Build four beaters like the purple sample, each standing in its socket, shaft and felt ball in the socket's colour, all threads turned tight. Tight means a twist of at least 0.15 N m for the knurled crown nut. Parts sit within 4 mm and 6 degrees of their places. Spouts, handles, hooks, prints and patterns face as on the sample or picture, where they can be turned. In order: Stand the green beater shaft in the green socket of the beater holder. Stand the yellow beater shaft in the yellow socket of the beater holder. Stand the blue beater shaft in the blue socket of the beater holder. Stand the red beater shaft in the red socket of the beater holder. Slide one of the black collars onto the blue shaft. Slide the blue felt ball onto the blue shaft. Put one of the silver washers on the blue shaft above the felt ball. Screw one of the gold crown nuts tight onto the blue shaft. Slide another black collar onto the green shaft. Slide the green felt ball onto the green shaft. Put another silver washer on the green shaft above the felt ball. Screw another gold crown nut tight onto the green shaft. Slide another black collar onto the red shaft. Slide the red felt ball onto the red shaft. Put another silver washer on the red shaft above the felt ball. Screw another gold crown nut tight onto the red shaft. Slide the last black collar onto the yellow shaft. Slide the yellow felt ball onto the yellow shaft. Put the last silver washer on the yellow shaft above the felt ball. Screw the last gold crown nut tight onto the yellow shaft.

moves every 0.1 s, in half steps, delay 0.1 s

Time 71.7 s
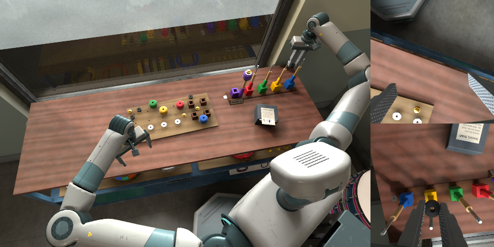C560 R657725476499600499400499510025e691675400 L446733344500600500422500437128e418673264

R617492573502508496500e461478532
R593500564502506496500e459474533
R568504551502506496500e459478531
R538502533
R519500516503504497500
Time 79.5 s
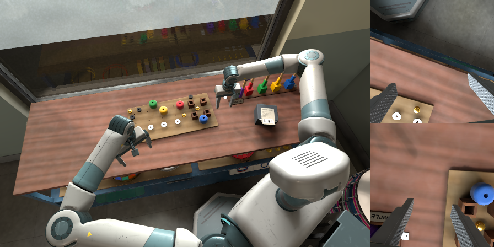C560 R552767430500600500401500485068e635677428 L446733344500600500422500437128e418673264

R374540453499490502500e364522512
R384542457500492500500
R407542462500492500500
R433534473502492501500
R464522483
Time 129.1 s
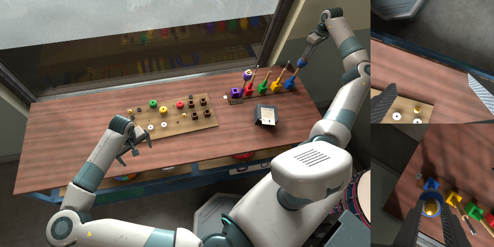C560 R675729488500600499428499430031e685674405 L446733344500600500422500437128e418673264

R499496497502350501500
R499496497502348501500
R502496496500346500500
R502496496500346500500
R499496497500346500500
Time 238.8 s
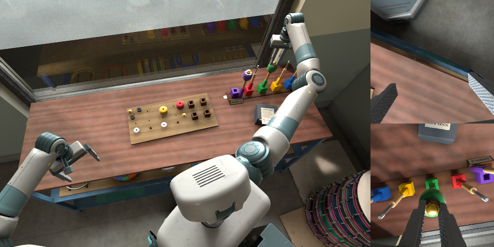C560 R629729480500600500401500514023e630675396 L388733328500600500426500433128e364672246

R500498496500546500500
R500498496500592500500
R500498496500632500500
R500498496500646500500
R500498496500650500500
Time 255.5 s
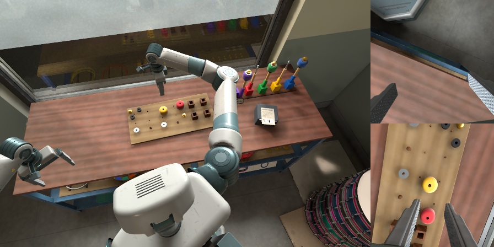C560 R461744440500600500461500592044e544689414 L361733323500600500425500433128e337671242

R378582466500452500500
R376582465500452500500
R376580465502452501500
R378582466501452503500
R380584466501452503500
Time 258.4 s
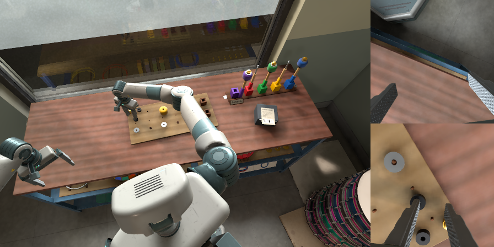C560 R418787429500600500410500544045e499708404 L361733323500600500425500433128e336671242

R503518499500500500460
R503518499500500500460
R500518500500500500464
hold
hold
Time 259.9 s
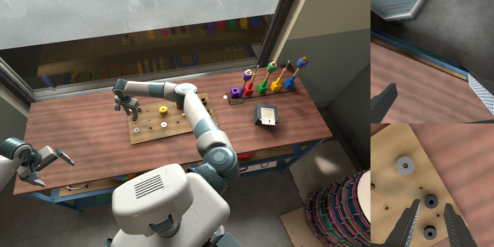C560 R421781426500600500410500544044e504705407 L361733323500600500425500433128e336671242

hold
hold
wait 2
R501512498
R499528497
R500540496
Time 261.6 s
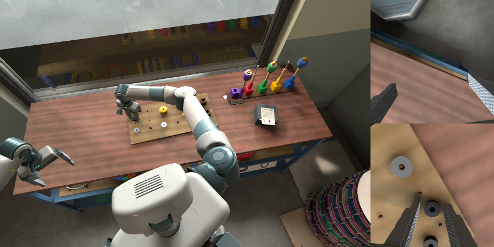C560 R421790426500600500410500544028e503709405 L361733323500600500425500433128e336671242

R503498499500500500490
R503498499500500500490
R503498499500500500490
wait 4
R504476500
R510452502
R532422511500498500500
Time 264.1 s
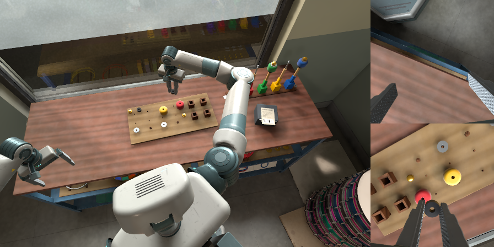C560 R489743445500600500408500538027e567684410 L361733323500600500425500433128e336671242

R638446526500496500500
R640448527
R640450527501496498500
R642452527
R641454525
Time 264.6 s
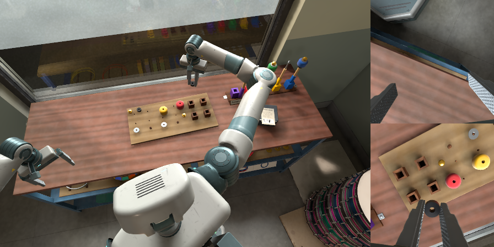C560 R517733450500600500407500536027e586678402 L361733323500600500425500433128e336671242

R643456526500498500500
R643458526500496500500
R643460526
R645462526501496498500
R645466526
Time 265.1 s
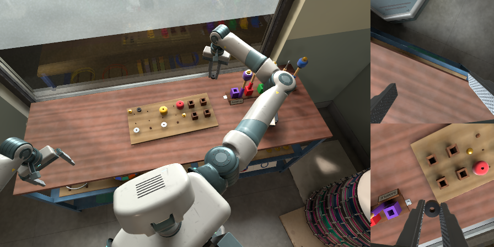C560 R546726456499600499406499534027e600673392 L361733323500600500425500433128e337671242

R645468526501496498500
R646474529
R645478531
R646482533501498498500
R645490535501496498500
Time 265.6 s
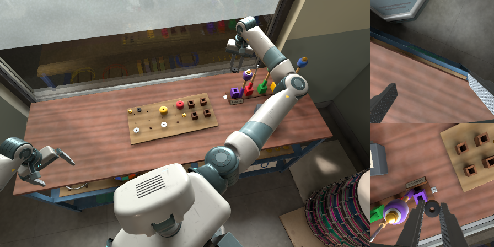C560 R574721463499600499405500532027e607670386 L361733323500600500425500433128e337671242

R644496539
R637508545
R625518549501498498500
R600524545501496498500
R573526538
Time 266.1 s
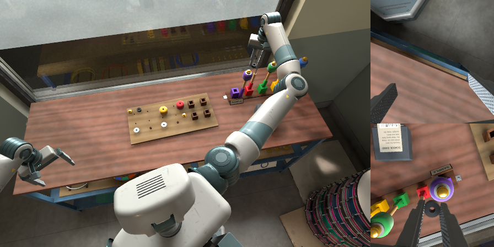C560 R601723472499600499405499530027e605671388 L361733323500600500425500433128e336671242

R541518525
hold
hold
R501496498503500499500
hold
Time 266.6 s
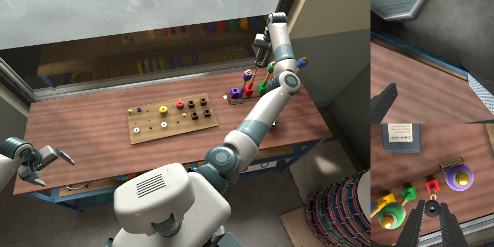C560 R606725475500600499404500529027e601672391 L361733323500600500425500433128e336671242

hold
R499498497
R498498495
hold
R497500492
R499502493
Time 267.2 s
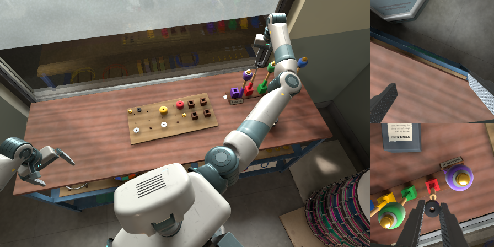C560 R606725475500600500404500529027e602672391 L361733323500600500425500433128e336671242

R499506493
R500508496
R500514496
R499520497
R499532497
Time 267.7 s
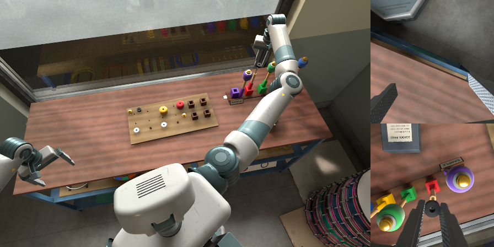C560 R606727475500600500404500529027e603672390 L361733323500600500425500433128e337671242

R501554498
R503576499
R504588502498500499490
R504574502498500499490
R503568499498500499490
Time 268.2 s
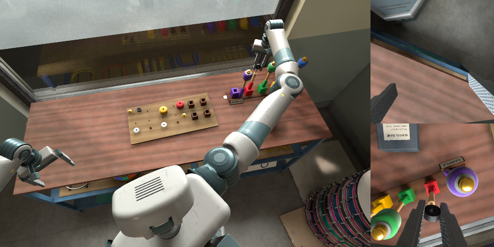C560 R605735474500600501404500529026e604673389 L361733323500600500425500433128e336671242

R504540502500500500490
R502520501
R501510503
hold
R501502503
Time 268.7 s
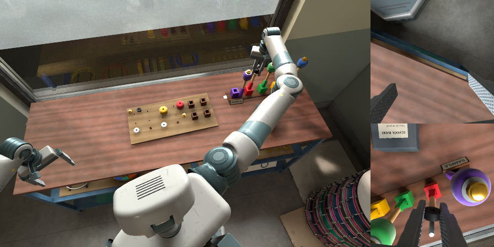C560 R606743474500600500404500529025e604674389 L361733323500600500425500433128e337671242

hold
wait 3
R498496495
R497490486
R500472478
R507448473
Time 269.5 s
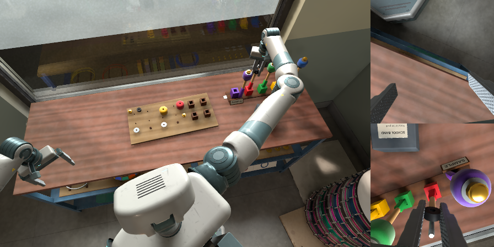C560 R605742473500600500404500529025e606673387 L361733324500600499425500433128e337671242

R512424470
R511412474501502503500
R509424484507514505500
R503442493513526510500e527488470
R500460500519538516500e536486459
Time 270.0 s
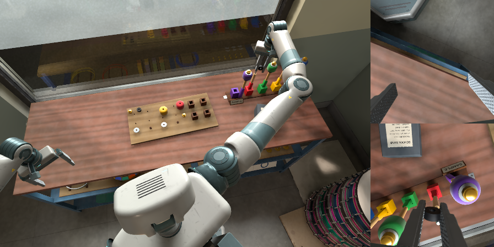C560 R607729469498600503406497534025e611669382 L361733323500600500425500433128e337671242

R497466501522542520500e540486454
R497470503523544522500e539486451
R497474503523544524500e539486451 Le498496504
R496478505520544525500
R495480507519542527500
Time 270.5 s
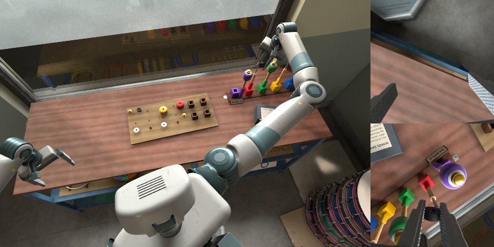C560 R607723470487597520422478558025e619666372 L361733323500600500425500433128e337671242

R495484507518542529500
R494486509518542529500
R494486509518540531500
R494488509515540532500
R494490509514538534500
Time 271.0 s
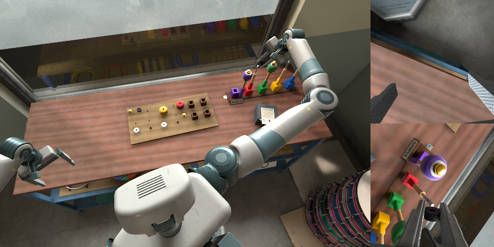C560 R606721473477590536447457573025e625664363 L361733323500600500425500433128e336671242

R494492509514538536500
R496494509514538536500e521514463
R494496509513538538500
R494496509512536539500
R495498507510534539500
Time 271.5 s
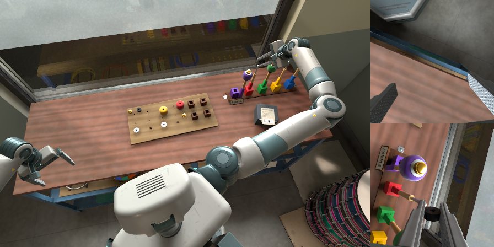C560 R605721475467579551481441579025e629666355 L361733323500600500425500433128e336671242

R495498507509532541500
R495498507509532542500
R495498507508530544500
R497498507508530544500
R495500507508528544500
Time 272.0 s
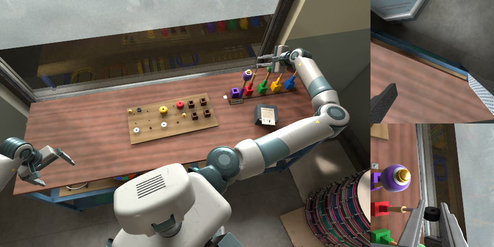C560 R604721477459565564516436575025e632670349 L361733323500600500425500433128e336671242

R498500506505528545500
R498502506505526547500
R496500505505524547500
R497502503506522548500
R497500503506520548500
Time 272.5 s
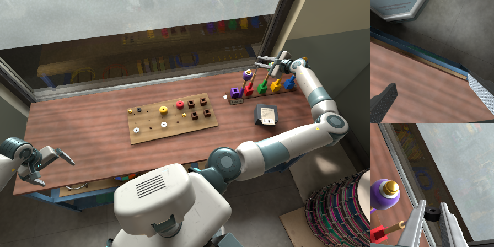C560 R603722479453549574548444567025e634679344 L361733323500600500425500433128e337671242

R497500501506518550500
R497502501503516551500
R499502502503514551500
R497502501502514553500
R499502502502512553500
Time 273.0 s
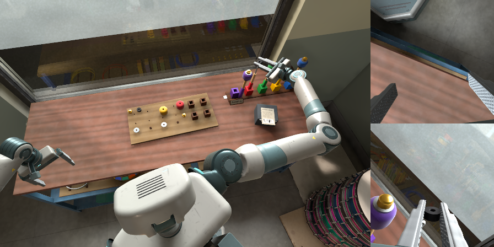C560 R603723480448529581572463559025e633693341 L361733323500600500425500433128e337671242

R498502499502510553500
R498500499502508553500
R499500497501506550500
R501502498501506546500
R501502498501504539500
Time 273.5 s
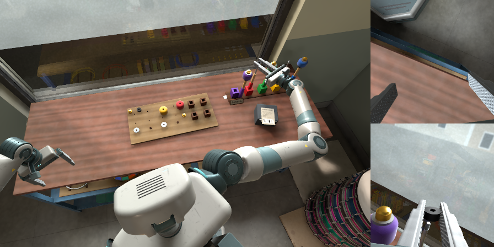C560 R603723480446509584583491554025e629708339 L361733323500600500425500433128e337671242

R501500498500502526500
hold
hold
hold
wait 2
R498498495
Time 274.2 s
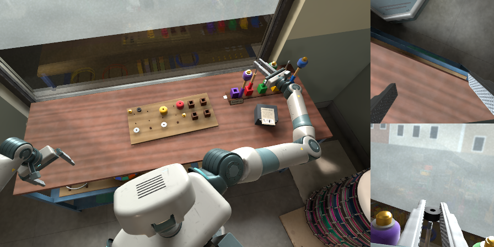C560 R603724480446503584584500554025e627713340 L361733323500600500425500433128e337671242

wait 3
R500496496
hold
hold
R502500496
R502504496
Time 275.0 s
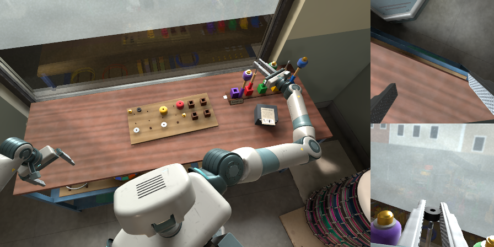C560 R602724480446503584584500554025e627713339 L361733323500600500425500433128e337671242

R501508498
R501508498
R499510497
R500508496
R500506496
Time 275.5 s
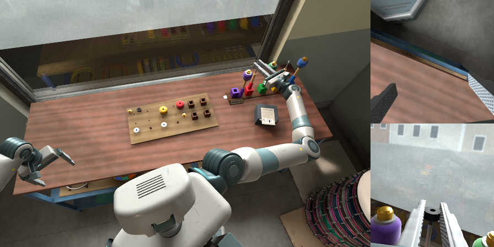C560 R602726480446503584584500554025e626714339 L361733323500600500425500433128e337671242

hold
hold
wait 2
R501508498
R501520498
R501540498
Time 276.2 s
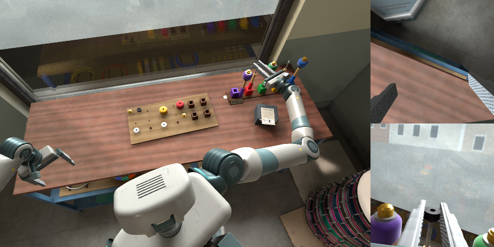C560 R603728480446503584584500554025e625715340 L361733323500600500425500433128e337671242

R501552498
R501558498
R499554497
R499544497
R499532497
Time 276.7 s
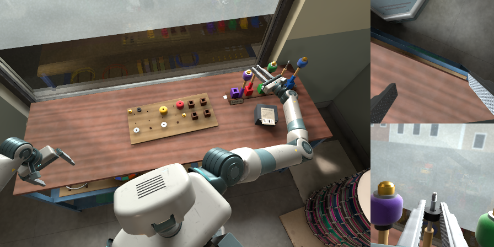C560 R603738480446503584584500554025e622722341 L361733323500600500425500433128e337671242

R500520496
hold
R502504496
hold
R501498498
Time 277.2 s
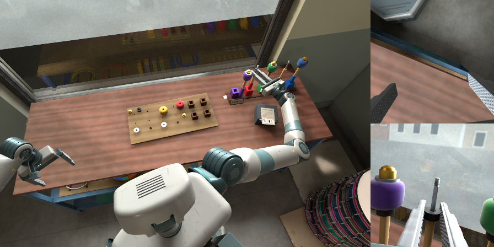C560 R603742480446503584584500554025e621723342 L361733323500600500425500433128e337671242

hold
hold
R499498497500500500514
hold
hold
hold
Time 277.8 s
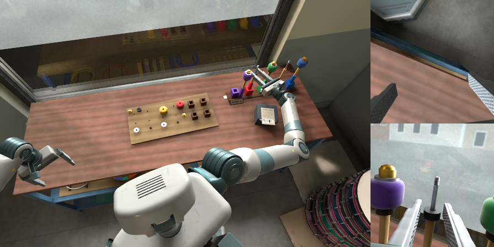C560 R603742480446503584584500554039e620723342 L361733323500600500425500433128e337671242

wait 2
R512482481
R522466461e521488463
R533446436495496491500e544460440
R534432417490492483500
R523422406484488476500
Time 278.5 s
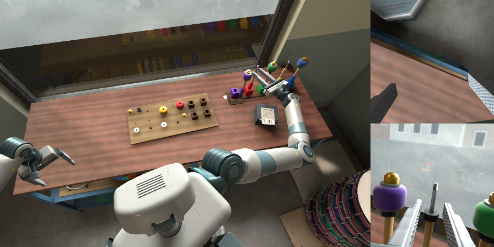C560 R607736473446507584584498555039e626718334 L361733323500600500425500433128e337671242

R506422401481486473500
R476426400479486472500
R440434404478484469500
R406450412478484469529
R380470430479482468500
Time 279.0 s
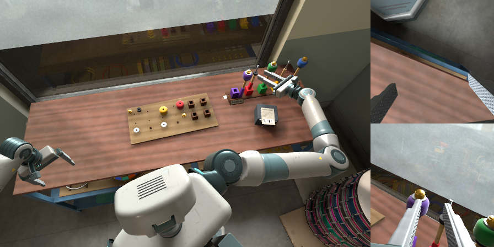C560 R602722454442530576577491563041e638690319 L361733323500600500425500433128e337671242

R365494445477484467500
R356512461476484469500e496348552
R356526472478484469500e484364578
R362534479479484472500e474386595
R370538484479484472500e463396608
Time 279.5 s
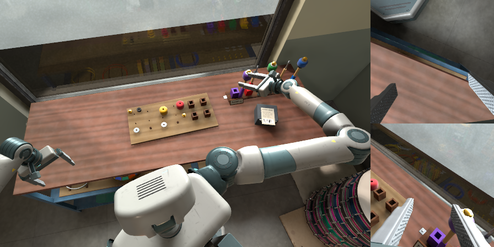C560 R574724446444554563568486572068e637660328 L361733323500600500425500433128e337671242

R377540489481486473500e453404617
R383544491481486473500e443418624
R379548494481486473500e437440628
R377556495479486472500e435470633
R374562496477486471500
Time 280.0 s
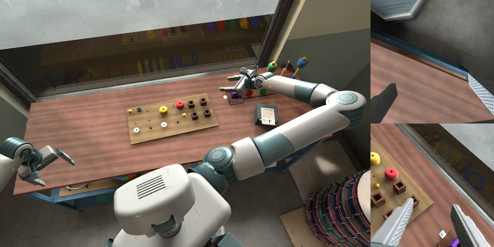C560 R550734445451572548557484581068e627644352 L361733323500600500425500433128e337671242

R374566501478486469500
R374570503478486469500
R375574505479486468500
R377576506479486468500
R379580507479486468500
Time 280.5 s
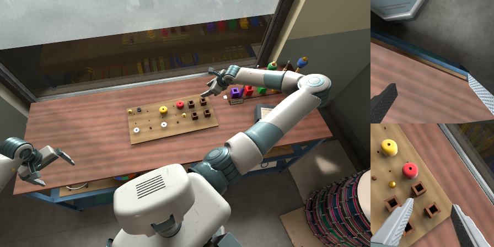C560 R525748446464588531545487588068e614661378 L361733323500600500425500433128e337671242

R381582506477486467500
R383586506477486467500
R388588504477486467500e342654596
R393590502478484465500
R409584500478484465500
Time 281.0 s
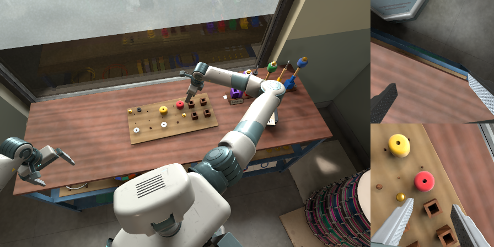C560 R502766449482598513534494594068e588693398 L361733323500600500425500433128e337671242

R431570496478484465500
R457550495482486471500
R476528495
R493510497495496491500
hold
